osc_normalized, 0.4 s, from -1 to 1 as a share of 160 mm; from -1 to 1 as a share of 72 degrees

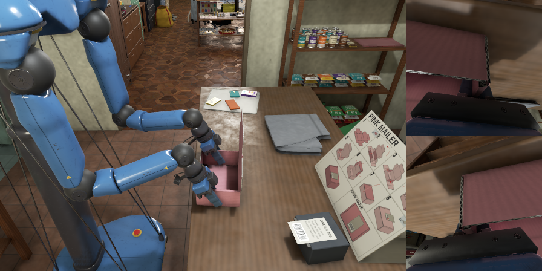R 514 -128 824, 49 -4 -87, 6 100 0, 13. L 531 92 830, 49 -1 -87, 6 100 3, 13. Base. Camera 503 -821 1571, -4 83 -56, 100 3 -2

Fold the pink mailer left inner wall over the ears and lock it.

[0.000, 0.000, 0.000, 0.000, 0.000, 0.000, 0.87, -0.001, 0.001, -0.054, 0.003, -0.001, -0.002, 0.69, 0.000, 0.000, 0.000]
